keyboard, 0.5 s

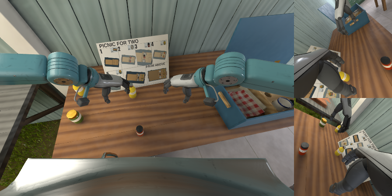R 124 407 273, 0 100 1, -82 0 57, 76, tips 15 2 124, 21 92 125, 4 92 126. L -126 406 272, 0 100 0, -82 0 -58, 76, tips 15 -2 125, 21 -92 125, 5 -92 126. Base. Head 0 57. Camera 628, 0 84 54, 100 0 0

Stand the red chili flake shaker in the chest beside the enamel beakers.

R> a42 f24 s27 q7 x11 thumb 0 3 0 index 0 -4 0 middle 0 -2 -1 L> a81 f16 w39 q7 x19 thumb 0 -7 0 index 0 7 0 middle 0 8 0
